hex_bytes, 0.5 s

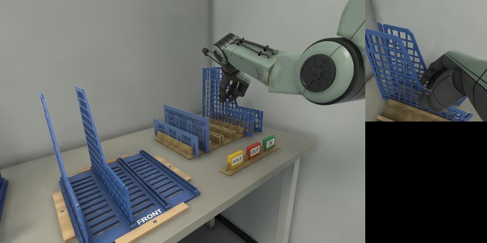R 172 181 838, -23 88 41, 81 -6 59, 22, tips 19 36 148, 31 76 150, 8 77 149, -13 49 80. Camera 325, -1 31 95, 100 5 0

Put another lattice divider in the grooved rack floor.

8467D59F37F880F7FCE1D7FF8388008097CB8018047C9800800800800
